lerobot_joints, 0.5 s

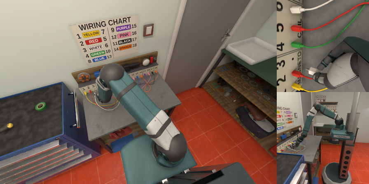R joints -29 56 102 -20 151, 631 319 66, 67 71 -24, 9 -40 -91, 0, tips 16 37 123, 17 58 125, 7 45 63. Torso joints 705. Base. Camera 10 150 828, 57 -19 -80, -32 -95 0
{"j1.pos": -28.9, "j2.pos": 55.5, "j3.pos": 102.1, "j4.pos": -19.7, "j5.pos": 150.5, "grip.pos": 0, "thumb_x.pos": 15.9, "thumb_y.pos": 36.6, "thumb_z.pos": 123.4, "index_x.pos": 16.7, "index_y.pos": 57.9, "index_z.pos": 124.9, "middle_x.pos": 6.9, "middle_y.pos": 44.8, "middle_z.pos": 62.7, "t1.pos": 704.6, "forward.pos": 0.0, "left.pos": 0.0, "turn_left.pos": 0.0}

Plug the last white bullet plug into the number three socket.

{"j1.pos": -27.8, "j2.pos": 61.3, "j3.pos": 92.8, "j4.pos": -15.6, "j5.pos": 155.7, "grip.pos": 0, "thumb_x.pos": 16.9, "thumb_y.pos": 49.4, "thumb_z.pos": 119.0, "index_x.pos": 18.3, "index_y.pos": 44.3, "index_z.pos": 119.7, "middle_x.pos": 6.9, "middle_y.pos": 44.1, "middle_z.pos": 63.2, "t1.pos": 704.7, "forward.pos": 0.1, "left.pos": 0.0, "turn_left.pos": 0.0}
